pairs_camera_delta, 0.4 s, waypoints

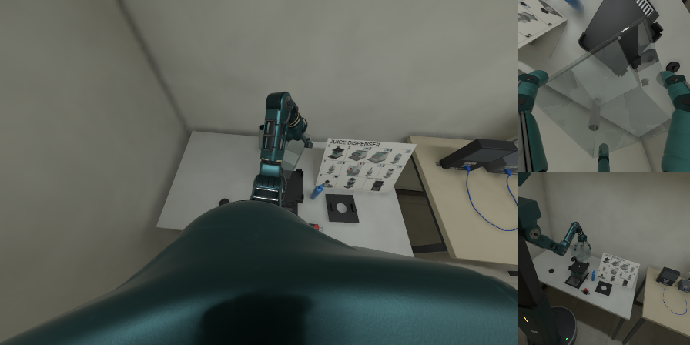R 120 -118 742, -5 40 92, -100 2 -6, 148, tips 0 -93 146, 78 45 147, -81 47 145. Base. Camera 929, 0 -47 -88

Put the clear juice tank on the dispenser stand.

position x=+12 y=+74 z=-31 rotation rx=-3.9 ry=-6.1 rz=-17.4 thumb thumb_x=-1 thumb_y=+31 thumb_z=+8 index index_x=-34 index_y=-23 index_z=+8 middle middle_x=+41 middle_y=-32 middle_z=+9 | base forward=+0 left=+0 turn_left=+0.0
